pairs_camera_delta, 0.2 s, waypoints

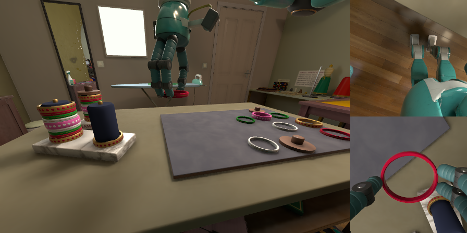R -2 -65 269, 0 94 33, -45 29 -84, 62, tips 0 -39 146, 12 40 147, -12 40 147. L -274 -103 -46, 0 94 34, 83 -19 53, 126, tips 0 75 145, 12 -74 147, -12 -74 147. Base. Head -34 20. Camera 192, 0 -94 -34

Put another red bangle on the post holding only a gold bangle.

R: position x=-56 y=-4 z=-3 rotation rx=+0.1 ry=-0.2 rz=+0.3 grip=-4 thumb thumb_x=+0 thumb_y=+2 thumb_z=+0 index index_x=+0 index_y=-1 index_z=+0 middle middle_x=+0 middle_y=-2 middle_z=+0 | L: position x=+0 y=+0 z=+0 rotation rx=+0.0 ry=+0.0 rz=-0.1 | head pan=+0.2 tilt=-0.1
